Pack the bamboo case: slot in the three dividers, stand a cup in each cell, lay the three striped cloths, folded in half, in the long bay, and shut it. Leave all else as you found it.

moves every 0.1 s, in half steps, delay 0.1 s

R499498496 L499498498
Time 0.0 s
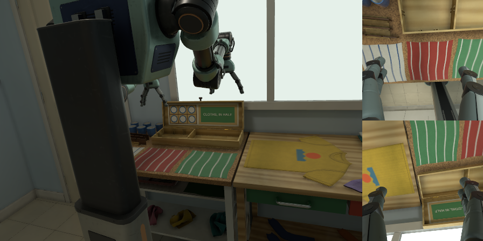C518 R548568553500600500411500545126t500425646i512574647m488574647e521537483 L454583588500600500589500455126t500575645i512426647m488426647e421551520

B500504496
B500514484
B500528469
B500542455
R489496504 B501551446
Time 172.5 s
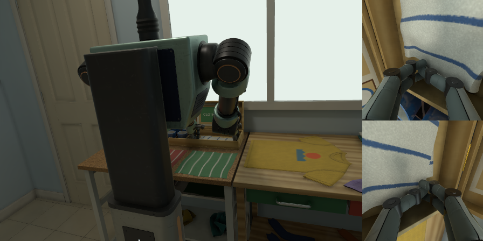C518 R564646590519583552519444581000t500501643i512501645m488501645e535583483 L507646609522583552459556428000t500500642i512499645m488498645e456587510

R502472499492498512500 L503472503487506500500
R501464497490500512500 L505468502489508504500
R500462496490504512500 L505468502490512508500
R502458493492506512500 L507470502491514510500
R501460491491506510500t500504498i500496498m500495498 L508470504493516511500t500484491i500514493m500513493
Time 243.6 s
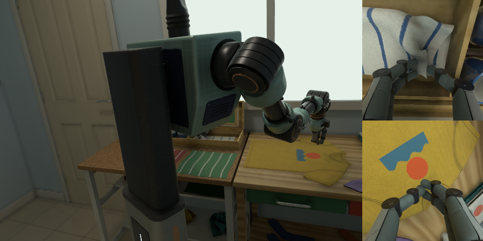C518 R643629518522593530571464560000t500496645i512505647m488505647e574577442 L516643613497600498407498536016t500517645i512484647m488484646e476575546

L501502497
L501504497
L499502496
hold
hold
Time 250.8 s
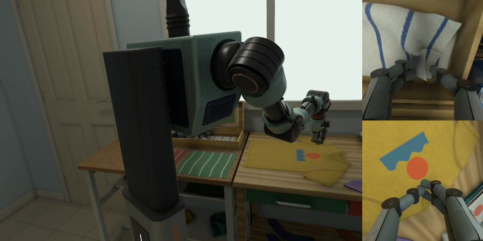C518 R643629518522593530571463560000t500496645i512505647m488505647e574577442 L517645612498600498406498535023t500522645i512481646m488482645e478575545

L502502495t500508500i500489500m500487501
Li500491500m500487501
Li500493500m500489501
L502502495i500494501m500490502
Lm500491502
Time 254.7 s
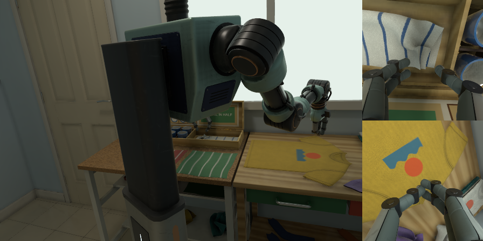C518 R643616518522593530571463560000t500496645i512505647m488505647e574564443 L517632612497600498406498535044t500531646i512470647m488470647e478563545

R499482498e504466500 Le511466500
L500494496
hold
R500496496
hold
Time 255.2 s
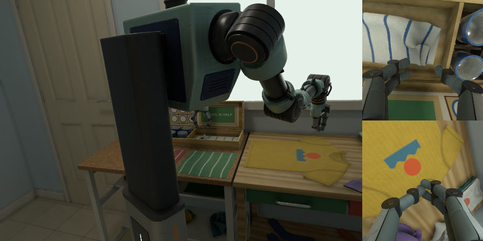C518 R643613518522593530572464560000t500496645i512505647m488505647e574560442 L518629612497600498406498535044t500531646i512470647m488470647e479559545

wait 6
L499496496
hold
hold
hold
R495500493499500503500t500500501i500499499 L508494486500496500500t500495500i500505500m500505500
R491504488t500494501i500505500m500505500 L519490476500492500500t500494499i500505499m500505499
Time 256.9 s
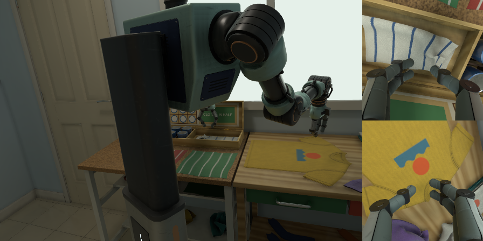C518 R638616513515595526574472561029t500476646i512523647m488523647e573563440 L530625599499600496401500516021t500518643i512480645m488480645e481564539

R482510479495500508500 L551484443497476499500
R480508482495500508500t500499500 L553488442495476498500t500505501
R482508485496500508500 L552494445495478498500
R483508489496500506500t500499500i500501499 L556498443497476497500
R483506489496500506500 L556500443497476499500
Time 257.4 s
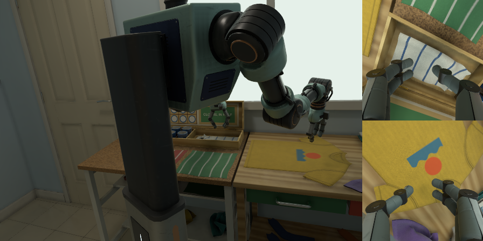C518 R633619509508597522576480562033t500475645i512524647m488525647e572564439 L545623584502600493400501493034t500526645i512475647m488475647e488568531

R483506489498500507500 L554500444497478499500
R483506489498500507500 L556498443497478499500
R483506489498500505500 L554500444497478499500
R482506492498498505500 L555500446497476497500
R482506492496498506500 L554500444497476497500
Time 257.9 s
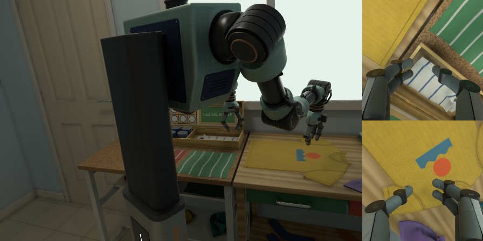C518 R629621507502598520576486563034t500474645i512525646m488525647e571565439 L560624570505599491404502471034t500526645i512475647m488475647e497570522

R482506492496500506500 L554500444497478499500
R484506491498500505500 L554502444497478499500
R483506489498500507500 L555500446497478499500
R483506489496500508500 L556500443497476497500
R483506489496500506500 L554500444497476497500
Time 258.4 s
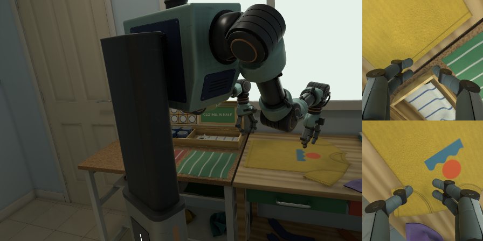C518 R624624505496599516577493563034t500474645i512525646m488525647e570566438 L576625555508599489413502451034t500526645i512475647m488475647e507569513

R482506492498500505500 L550500450499478498500
R483504494498500505500 L547500453499480498500
R487502494497500503500 L537500461497484499500
R492502495499500503500 L524498472497490499500
L512498487
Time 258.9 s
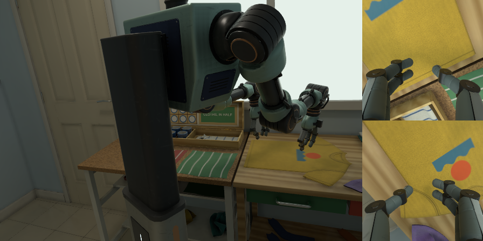C518 R621625503492599514577497563034t500474645i512525646m488525647e569567438 L587625544511599489422502437034t500526645i512475647m488475647e513566506

hold
hold
hold
hold
hold
L496498500
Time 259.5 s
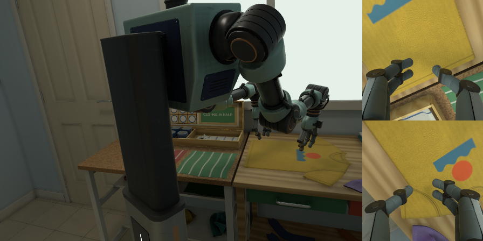C518 R621625503492599514577497563034t500474645i512525646m488525647e569567438 L588625543511599489422502437034t500526645i512475647m488475647e514566506

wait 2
L497498499
hold
B500500501
B496500507
B489500520
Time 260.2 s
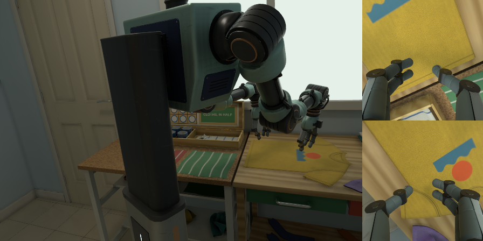C518 R620626504492599514577497564034t500474645i512525646m488525647e569567438 L586626544511599489423502437034t500526645i512475647m488475647e512566506

B481500535
B475499547
B470499558
B465498567
B463498572
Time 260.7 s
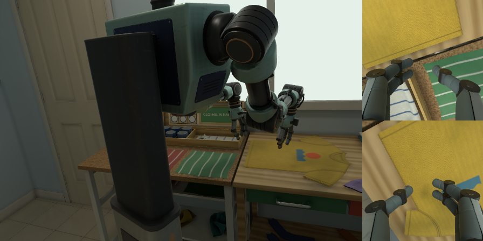C518 R593625517489599512563497577034t500474645i512525646m488525647e555567443 L552625550513599491436502423034t500526645i512475647m488475647e487567499

B463498571
B463498571
B465498567
B469498560
B475499549
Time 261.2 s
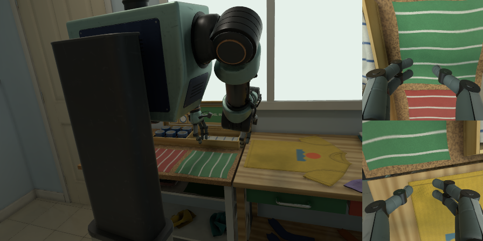C518 R554625527487599509541497591034t500474645i512525646m488525647e536567446 L505625548515599495458502409034t500526645i512475647m488475647e456566482

B482499536
B489500522
B496500508
hold
hold
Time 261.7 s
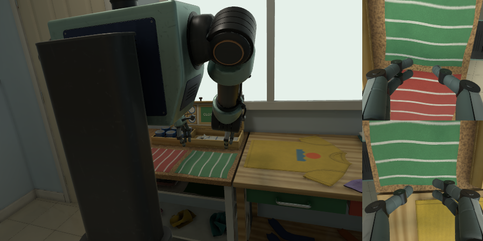C518 R543625528486599508535497594034t500474645i512525646m488525647e531566446 L493625546515599496465502406034t500526645i512475647m488475647e448566477

hold
hold
hold
hold
hold
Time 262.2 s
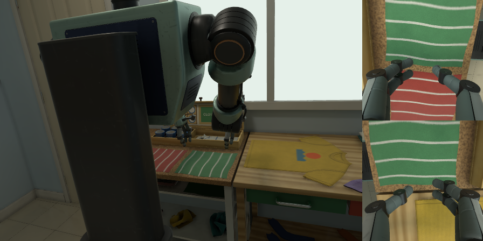C518 R542625528486599508535497594034t500474645i512525646m488525647e531567445 L493625546515599496465502407034t500526645i512475647m488475647e448566476

hold
hold
R499504496499500498500 L499504496501500502500
R496514495499500496500 L499514496501500504500
R493526494496500495500 L499526496502500506500
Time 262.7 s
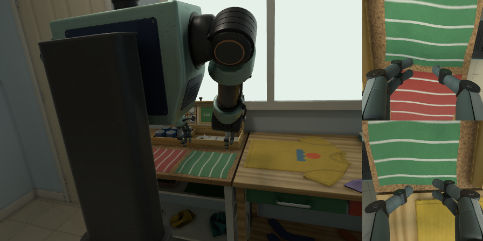C518 R542627528487599508535497594034t500474645i512525646m488525647e531567446 L493627546514599497464502407034t500526645i512475647m488475647e449566476

R495532493495500493500 L499530498502500506500
R496536495497500492500 L499536498503498508500
R495538493497500491500 L499538498503498509500
R495538493495500491500 L499538496503500509500
R493538494495500493500 L499538496503500508500
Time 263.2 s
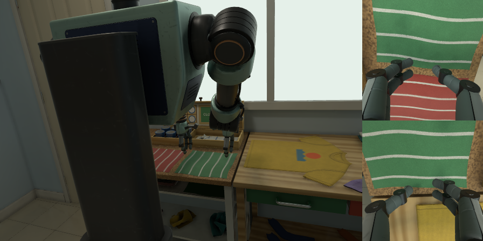C518 R541638526494600503534499594034t500474645i512525646m488525647e529565447 L493638546506600499465501406034t500526645i512475647m488475647e450564478

R493536494497500492500 L499538496503500508500
R496534495497500492500 L499536496503500508500
R499526496498500494500 L499524498502500506500
R498518494499500496500 L500518496
R499508496 L500506496501500502500
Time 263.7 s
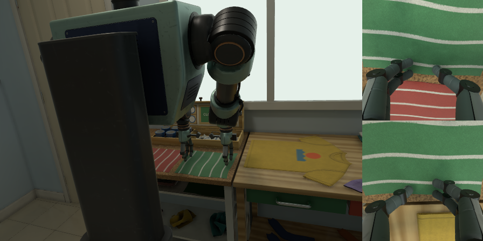C518 R541646526500600500534500594034t500474645i512525646m488525647e529562450 L493646546501600500465501406034t500526645i512475647m488475647e452560482

L499500496
hold
hold
hold
R499500496 L497500497
R499506496 L497506497
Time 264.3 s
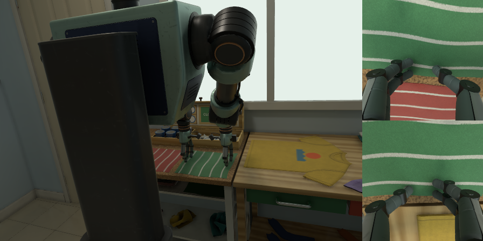C518 R541647526500600500534500594034t500474645i512525646m488525647e529562451 L493647546500600500465500406034t500526645i512475647m488475647e453559483

R499508496 L499506496
R499506498 L499504496
R500506496 L498506494
L498504494i500499500
R500506494498500501500
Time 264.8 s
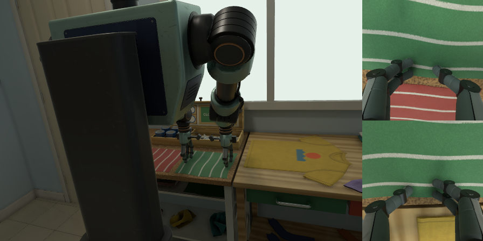C518 R541648526500600501534499594034t500474645i512525646m488524646e530561452 L493648546500600501465501406034t500526645i512476646m488476646e453557484

hold
Lm500498500
Ri500500501m500502501
Lm500498501
hold
Rm500503501 Li500499501
hold
Li500498501
Rt500505500i500495500m500496501 Lt500495500i500504500m500504500
R500504494 L498504494500500500500
Li500505500
R497506492t500505500i500495500m500495500 Lt500495500i500505500m500504500
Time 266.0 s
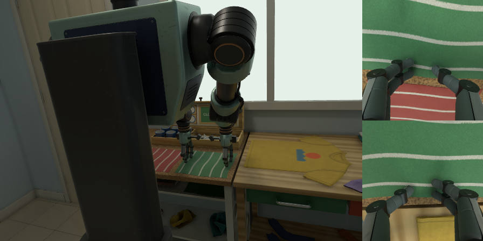C518 R541648526500600501535499594028t500477645i512522647m488522647e530561452 L493648546500600501465501406031t500525646i512478646m488477646e453558484

Rt500505500i500495500m500494500 L498502494t500495500i500505500m500505500
R498506490498500501500t500505500i500495500m500499500 Lt500494500i500505500
R498506490t500505500i500495500 Lt500494500i500505500m500505500
Rt500505500i500495500 L498504494t500494499i500505500m500506500
Rt500505500i500494500 Lt500493499i500505500
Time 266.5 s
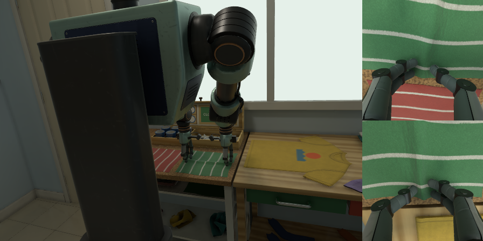C518 R541648526501600501534499594020t500483646i512517647m488522647e530561452 L493648546500600501465501406023t500521646i512484647m488479647e453558484

Rt500506500i500499500 Lt500493499i500505500m500501499
Rt500505500i500499499 Lt500495500i500505500
Rt500506500 Lt500495500i500505500
Rt500506500 Lt500495500i500503500
Rt500506500m500499500 Lt500495500i500501500
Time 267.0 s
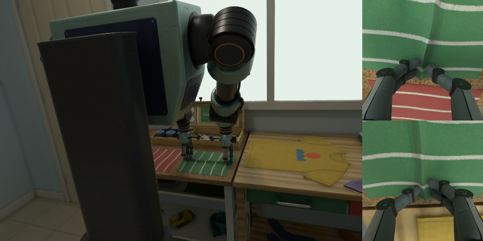C518 R541648526500600501535499594014t500489646i512517647m488523647e530561452 L493648547501600502465502406012t500512646i512488647m488480646e453558484

Rt500507499 L497506491t500495500i500501499
R500506496t500505499m500498499 Lt500495500
R500504496t500505498i500497500m500496499 Lt500494499
Rt500507496i500495498m500493498 Lt500494500i500502500
Rt500508496i500494498m500492498 Lt500494499m500499500
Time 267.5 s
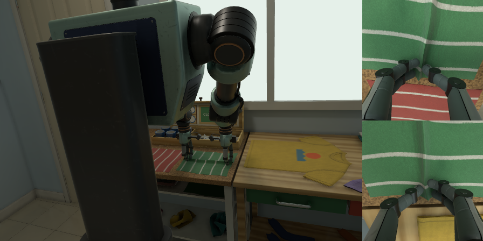C518 R541648525500600500535500594008t500494646i512515646m488523647e530561452 L493648546501600501465502406007t500507646i512487647m488480646e453558484

Lt500498499i500503499m500501500
R499504496 L498504494t500494497i500506498m500504499
Lt500492495i500509497m500507498
R499504496 L497502492t500492496
R498504494 Lm500504499
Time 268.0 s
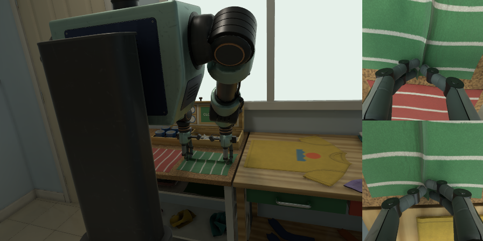C518 R541648526500600500535499594000t500498644i512513645m488518645e530561452 L493648546501600501465502406000t500503645i512488646m488483645e453558484

L497502492i500507498
L498504494
hold
L497504492
hold
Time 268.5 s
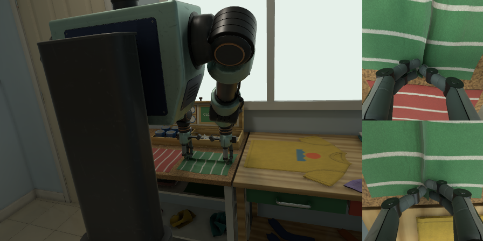C518 R541648526500600501535499594000t500498644i512513645m488518645e530561452 L493648546501600502465502406000t500503644i512488646m488485645e453558484

hold
hold
R498506494
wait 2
Rt500506497i500496499m500495499 Lt500492496i500509497m500503499
R498504494t500513493i500490496m500489497 Lt500485492i500514495m500509497
Rt500519488i500484494m500484495 Lt500479486i500520491m500515494
R498502494i500484493m500484494
Rt500519487
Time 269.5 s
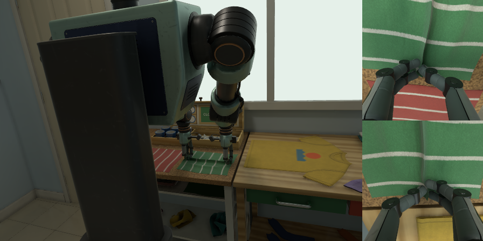C518 R541648526500600501535499594000t500499643i512512645m488516645e530561452 L493648546501600502465502406000t500500643i512489646m488487644e453558484

Rt500519488 L495502491t500481488
hold
hold
hold
hold
R498496494501500502500 L495496493497500499500
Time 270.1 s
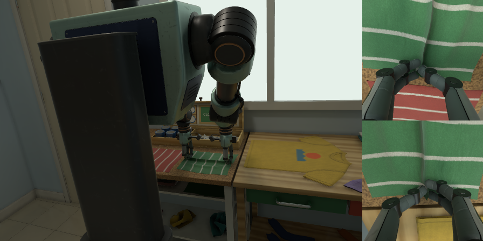C518 R541648526500600501535499594000t500499643i512512645m488516645e530561452 L493648546501600502465502406000t500500643i512489646m488487644e453558484

R498488494501500504500 L495488493
R500474496504500505500i500484493 L496476495499500496500
R500466496504500505500 L498466494498500494500
R501462497504500505500 L496460495497500492500
R503460501505500507500 L497460499499500492500
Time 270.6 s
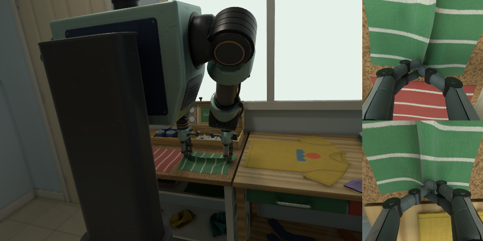C518 R541642526496600504535498594000t500501642i512512645m488512644e529566447 L493642545505600499465501406000t500500643i512490646m488487644e451563479

R503460503503500508500 L498460501499500492500
R504460505503500508500 L500460500497500492500
R504460505505500507500 L500460500497500492500
R504460505505500507500 L498462501500500494500
R504460505503500508500 L498462501500500494500
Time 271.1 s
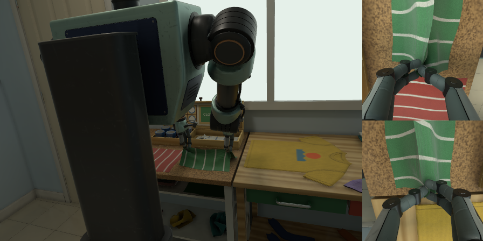C518 R542632528489599507535497594000t500501642i512512645m488512644e530567446 L493632546512599498465502406000t500500643i512490646m488487644e449566476

R504458505502500506500 L500460500497500492500
R501460504504500505500 L500460500497500492500
R501460502504500505500 L501460502500502494500
R500460500502500506500 L501458502500502496500
R502460499502500506500 L500460500499500496500
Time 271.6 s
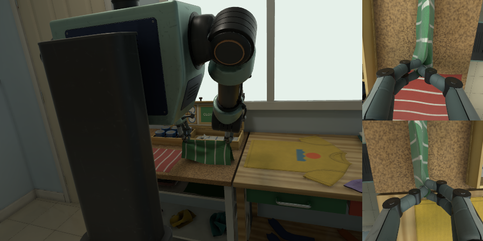C518 R542621529484598510535496594000t500501642i512512645m488512644e531566446 L493621547518598497465503406000t500500643i512490646m488487644e448567477

R503460501 L501458502498500494500
R503460501503500503500 L501460502498500494500
R500462500504498505500 L501462502500500496500
R500466500 L500466500500500496500
R502472499501500504500 L499472498499500496500
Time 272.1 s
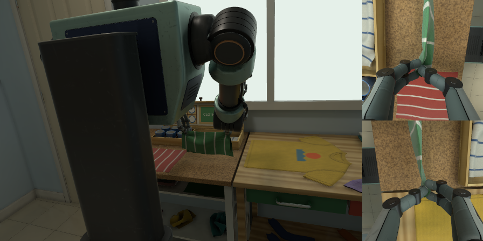C518 R543611530480597512534495594000t500501642i512512645m488512644e533566447 L494611548523597496465504406000t500500643i512490646m488487644e447566478

R500480500 L497480499
R499490498 L499490498499500498500
hold
R499498498 L499498498
hold
